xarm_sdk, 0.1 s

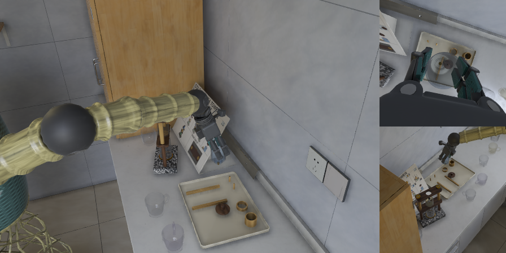R 920 -225 1044, 37 -2 -93, -3 -100 1, 57. Camera 519 -1140 1775, 25 81 -53, 94 -33 -4
arm.set_servo_cartesian([919.8, -224.7, 1043.7, 179.5, -21.5, -1.4])
arm.set_gripper_position(432)

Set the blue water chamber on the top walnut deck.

arm.set_servo_cartesian([901.4, -178.7, 1063.4, 180.0, -20.9, 0.9])
arm.set_gripper_position(373)
